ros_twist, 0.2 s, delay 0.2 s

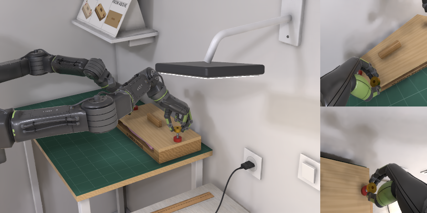R 675 -208 112, -1 2 -100, 90 -43 -1, 21, tips 14 28 124, 24 64 125, 6 64 126, -11 43 56, -22 42 51. L 590 44 100, 0 0 -100, -100 -3 0, 20, tips 16 -28 124, 24 -62 125, 6 -65 125, -11 -43 57, -22 -42 51. Base. Camera -64 -1379 805, 46 79 -40, 86 -51 -3

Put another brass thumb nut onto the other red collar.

right_twist: {linear: {x: 0.000, y: 0.000, z: 0.000}, angular: {x: 0.00, y: 0.00, z: 0.00}}
right_gripper: {position: 0.006}
right_thumb: {thumb_x: 0.000, thumb_y: 0.000, thumb_z: 0.000}
right_index: {index_x: 0.000, index_y: 0.000, index_z: 0.000}
right_middle: {middle_x: 0.000, middle_y: 0.000, middle_z: 0.000}
right_ring: {ring_x: 0.000, ring_y: 0.000, ring_z: 0.000}
right_little: {little_x: 0.000, little_y: 0.000, little_z: 0.000}
left_twist: {linear: {x: 0.066, y: 0.064, z: 0.021}, angular: {x: 0.04, y: 0.01, z: 0.69}}
left_gripper: {position: 0.005}
left_thumb: {thumb_x: 0.000, thumb_y: 0.000, thumb_z: 0.000}
left_index: {index_x: 0.000, index_y: 0.000, index_z: 0.000}
left_middle: {middle_x: 0.000, middle_y: 0.000, middle_z: 0.000}
left_ring: {ring_x: 0.000, ring_y: 0.000, ring_z: 0.000}
left_little: {little_x: 0.000, little_y: 0.000, little_z: 0.000}
cmd_vel: {linear: {x: 0.000, y: 0.000}, angular: {z: 0.00}}
